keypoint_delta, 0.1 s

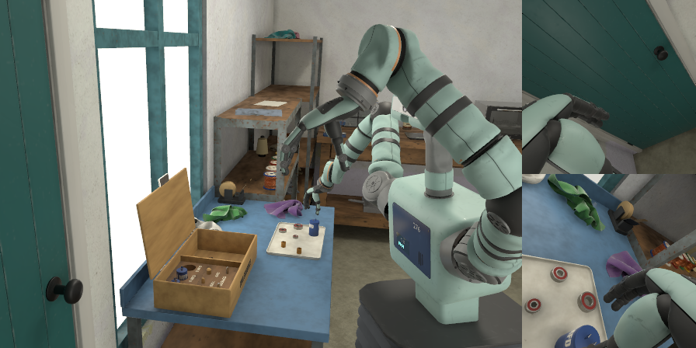R 221 638 1689, 0 100 0, -52 0 85, 55, tips 13 6 105, 18 73 106, 3 73 105. L 91 189 695, 0 100 0, 98 0 19, 81, tips 13 10 103, 18 -89 104, 3 -90 105. Base. Camera 758, 1 28 96, 100 -3 0

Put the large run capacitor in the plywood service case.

R512519511503499498500499507t500500500i500500500m500500500 L500500500 B500500500
